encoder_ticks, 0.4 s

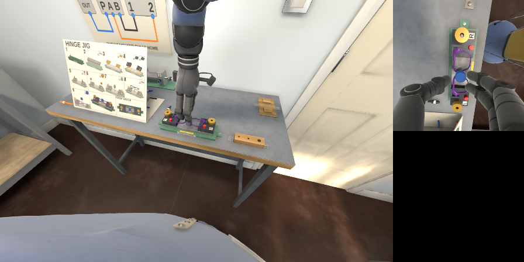R joints 132 3 -102 117 -58 31 24, 487 209 90, -1 5 -100, -99 -11 0, 32, tips 0 -28 177, 15 27 178, -15 27 178. Torso joints 463. Base. Camera 128 28 427, 61 25 -75, 38 -93 0
3552,2081,889,3384,1394,2405,2320,32,0,-28,177,15,27,178,-15,27,178,463,0,0,2048

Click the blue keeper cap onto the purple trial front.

3601,2080,913,3347,1353,2484,2289,32,0,-29,177,15,27,178,-15,27,178,463,0,0,2048
